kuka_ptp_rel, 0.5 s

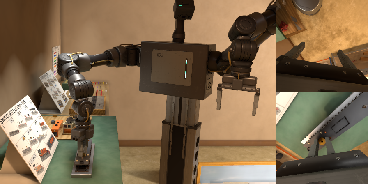R joints 85 30 -106 91 -71 -5 56, 534 -240 72, 0 0 -100, -100 -8 0, 23. L joints -31 139 31 121 -58 29 156, 439 366 349, 0 0 -100, 0 100 0, 110. Torso joints 808. Base. Camera 1477 489 605, -88 -44 -21, -45 89 4

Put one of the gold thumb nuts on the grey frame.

R: PTP_REL {A1 -0.51, A2 -0.13, A3 0.30, A4 -0.25, A5 -0.04, A6 -0.36, A7 61.96}
R: GRIP(12.6)
L: PTP_REL {A1 -0.32, A2 -0.05, A3 0.00, A4 0.16, A5 0.17, A6 -0.40, A7 0.17}
SET_torso({t1 2.7})
